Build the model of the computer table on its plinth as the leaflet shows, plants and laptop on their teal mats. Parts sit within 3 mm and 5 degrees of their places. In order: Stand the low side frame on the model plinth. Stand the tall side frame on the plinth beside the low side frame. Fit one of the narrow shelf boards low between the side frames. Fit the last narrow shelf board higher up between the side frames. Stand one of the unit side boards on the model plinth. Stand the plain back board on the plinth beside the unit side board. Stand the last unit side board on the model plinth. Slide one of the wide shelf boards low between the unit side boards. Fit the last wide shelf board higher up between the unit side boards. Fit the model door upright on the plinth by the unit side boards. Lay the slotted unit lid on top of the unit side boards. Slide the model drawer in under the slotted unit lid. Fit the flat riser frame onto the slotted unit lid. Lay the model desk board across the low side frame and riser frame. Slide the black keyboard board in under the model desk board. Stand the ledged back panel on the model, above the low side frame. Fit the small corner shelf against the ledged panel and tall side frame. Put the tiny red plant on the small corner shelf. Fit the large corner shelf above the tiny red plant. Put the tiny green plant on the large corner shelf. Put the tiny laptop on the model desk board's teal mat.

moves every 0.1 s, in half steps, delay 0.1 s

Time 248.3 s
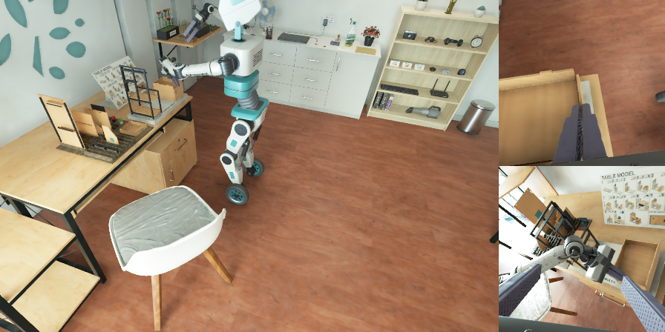C539 R398644793441566454496555584128e489639862 L373734794516587547595500468004e403667700

L500500502
L501500502
hold
hold
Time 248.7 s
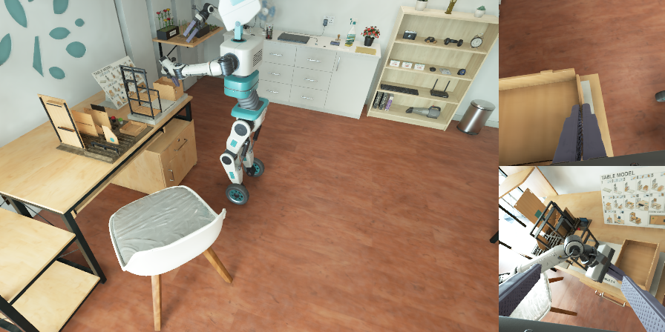C539 R398644793441566454496555584128e489639862 L373734794516587546595499468004e403667700

hold
hold
L503496503500500500500
L503490503
hold
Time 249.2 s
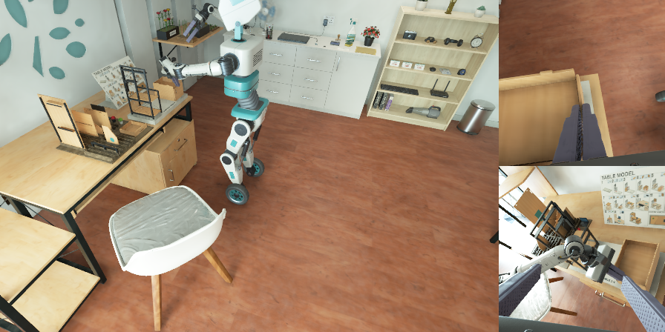C539 R398644793441566454496555584128e489639862 L374733794516587546595500468004e403667700

hold
hold
hold
hold
L499500498498500501500
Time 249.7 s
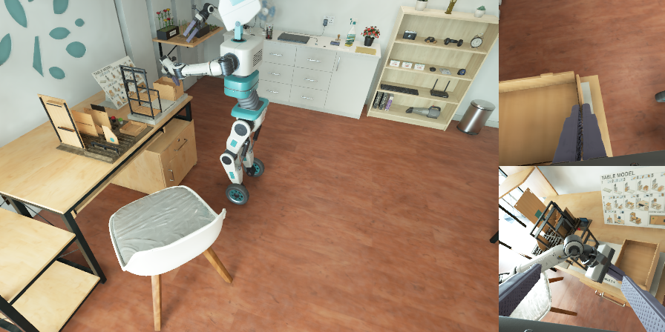C539 R398644793441566454496555584128e489639862 L374732795516587546595500468004e403666700

L499504498
L500506498
L500510498
L498510500
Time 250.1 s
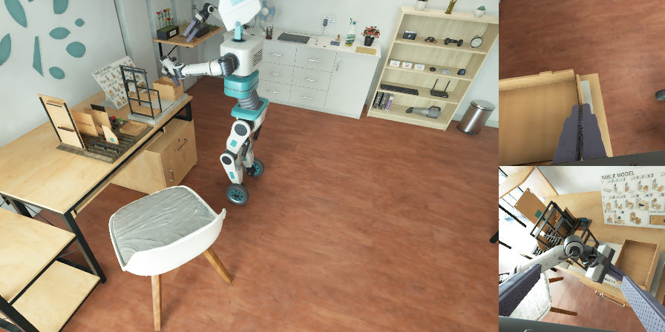C539 R398644793441566454496555584128e489639862 L374733794516588545595500468004e403666700

L500510500
L500508500
hold
L500502500
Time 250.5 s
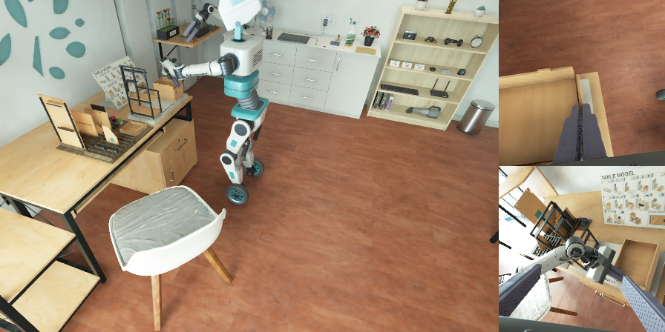C539 R398644793441566454496555584128e489639862 L373736794516588545595500468004e403667701

hold
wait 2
L500500500500500502510
hold
hold
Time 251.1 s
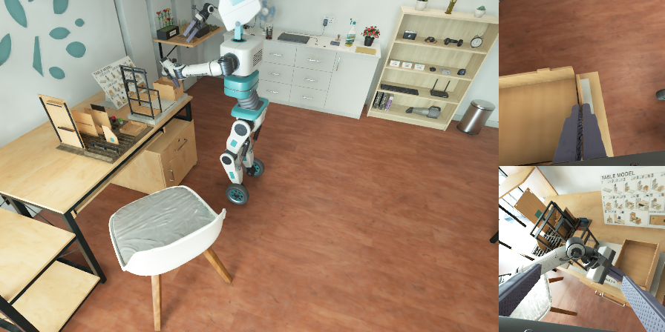C539 R398644793441566454496555584128e489639862 L374736794515588545595500468004e403667700

hold
hold
hold
hold
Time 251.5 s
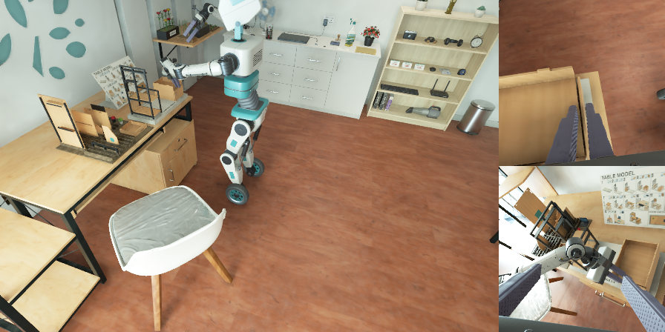C539 R398644793441566454496555584128e489639862 L374736794515588545595500468014e403667700

hold
hold
hold
L498488493
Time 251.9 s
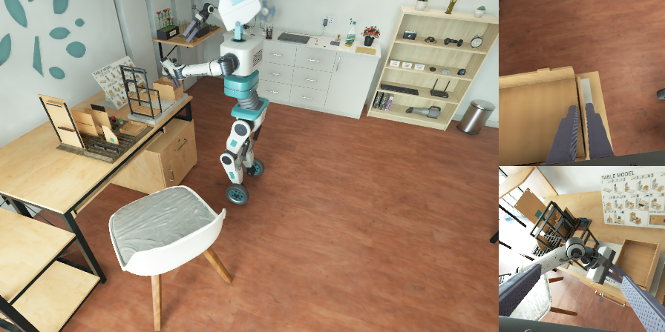C539 R398644793441566454496555584128e489639862 L374736794515588545595501468014e403667700

L495474486500500498505
L494464472502496499500
L498464458506492499500
L504476441515482499500
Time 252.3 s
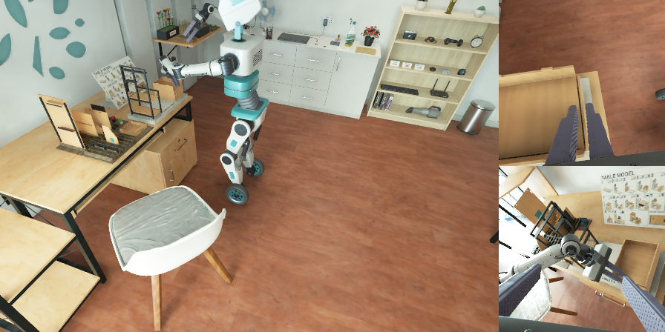C539 R398644793441566454496555584128e489639862 L373732792515588546595500468014e402666695

L513492429523474499500
L520508416527468500500
L526516410531464499500
L529522406533462500500
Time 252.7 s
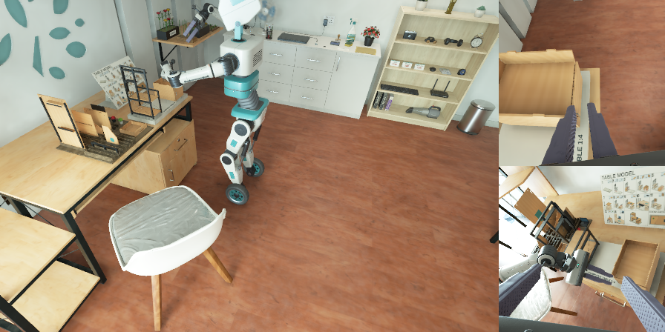C539 R398644793441566454496555583128e489639862 L375729775503580560599505488019e402669665

L527520406533462502500
L523518405533462502500
L513514404533462500500
L494510404531466501500
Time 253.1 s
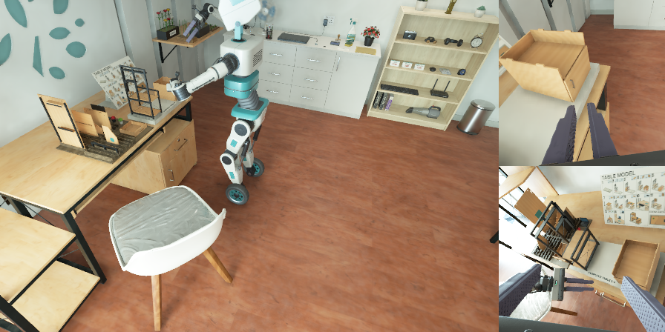C539 R398644793441566454496555583128e489639862 L380733754481562576598505520019e418672634

L474506403528472505500
L453504404523476506500
L435502402519476507500e537482468
L427498402519476507500e526484477
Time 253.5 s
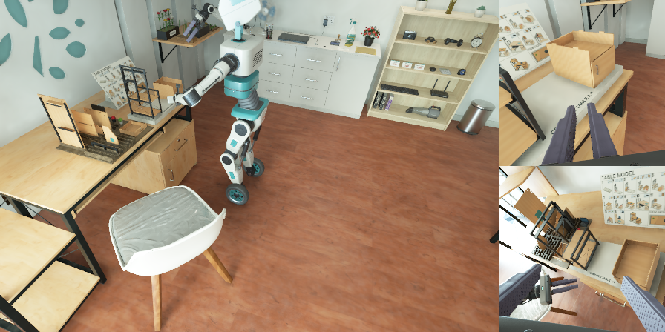C539 R398644793441566454496555583128e489639862 L375735732462544581591501542019e433670618

L427498402519478507500e518486484
L425498400519478507500
L427496400521478507500
L431496403519478507500
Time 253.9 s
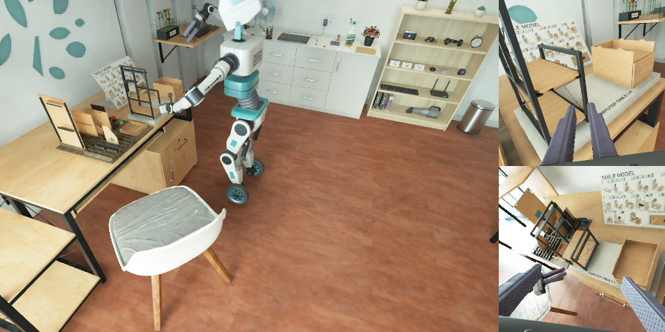C539 R398644793441566454496555583128e489639862 L361734712448532579583499555019e437667615

L437498411517478506500
L450500433513482505500
L466500455507488504500
L481500477504494501500
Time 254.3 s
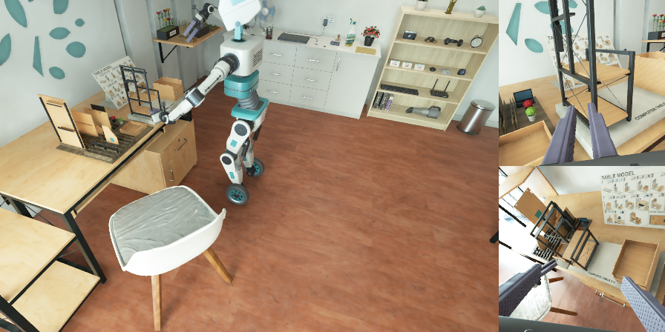C539 R398644793441566454496555584128e489639862 L346734690434518573573493568019e438669615

L494500492502498500500
hold
hold
B503500500
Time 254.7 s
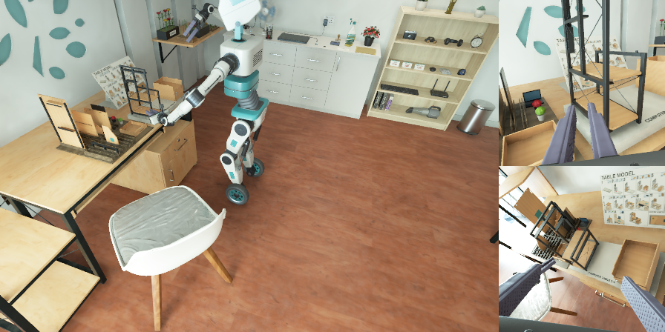C539 R398644793441566454496555584128e489639862 L343733687432516571571492570019e438670616

B514500500
B529500500
B543500500
B551500500
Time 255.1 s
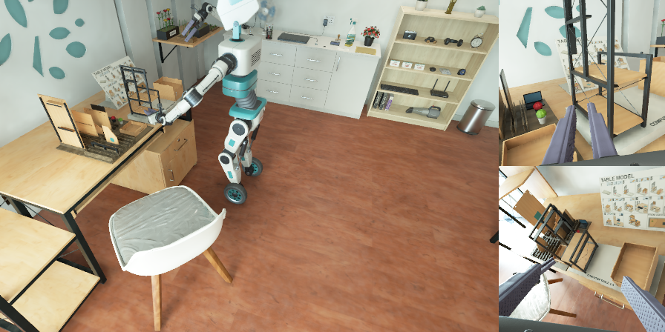C539 R393643795440566454496555584128e484639864 L338733689432516571571493570019e432670618

B554500499
B550500499
B541500500
B528500500
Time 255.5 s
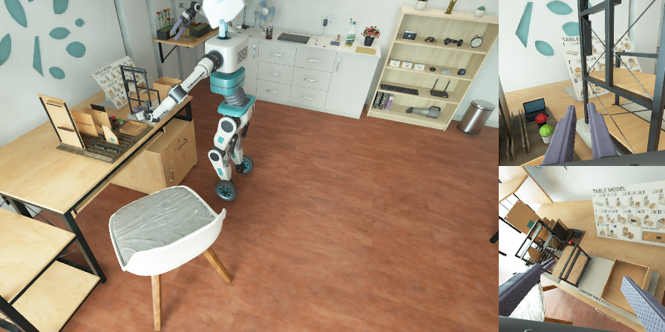C539 R370644804441566454496555584128e462639873 L316734699432516571571492570019e410670627

B513500500
hold
hold
hold
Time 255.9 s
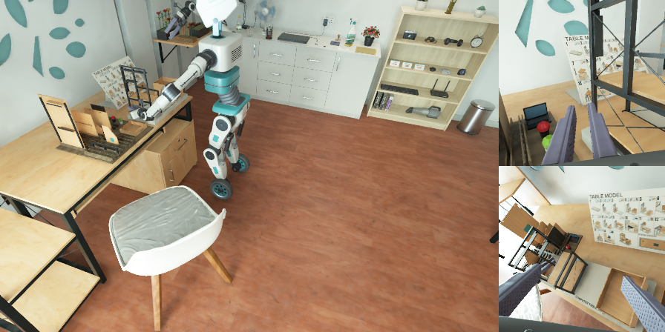C539 R363644807441566454496555583128e455639876 L309734702432516572571492570019e403670630

hold
hold
hold
L491502486500494502500
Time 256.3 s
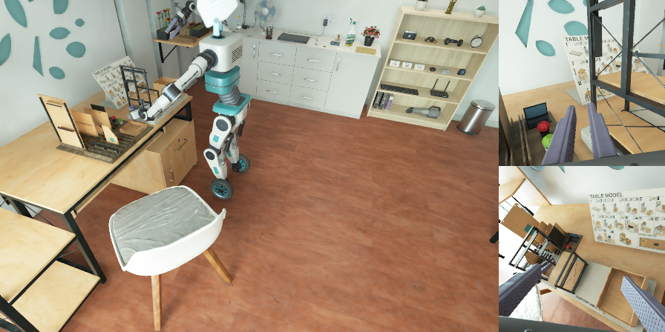C539 R364644807441566454496555584128e455639876 L309734701432516571571492570019e403670629

L481506469501488504500
L467510447500480508500
L457512430500472510500
L451514420502468511500
